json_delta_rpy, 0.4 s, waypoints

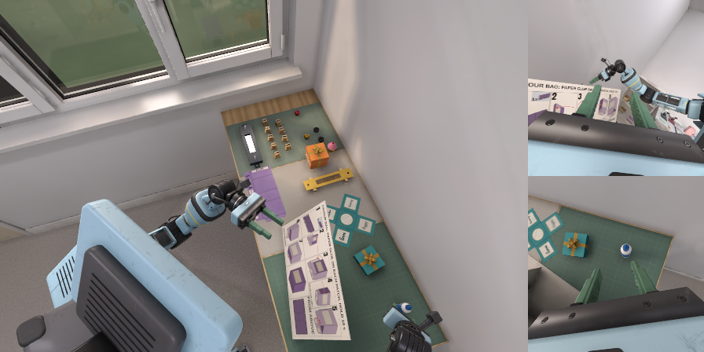R 660 -317 182, 49 10 -87, 19 -98 0, 52. L 473 94 371, 28 -96 3, -92 -26 31, 52. Base. Camera 342 -118 1142, 24 42 -87, 81 -58 -6

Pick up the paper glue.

{"right": {"position": {"x": 20.7, "y": -16.6, "z": -59.2}, "rotation": {"roll": -1.6, "pitch": 1.4, "yaw": -1.7}, "grip": 0.46}, "left": {"position": {"x": 3.7, "y": 0.0, "z": 13.8}, "rotation": {"roll": -6.9, "pitch": -5.0, "yaw": -0.4}}}
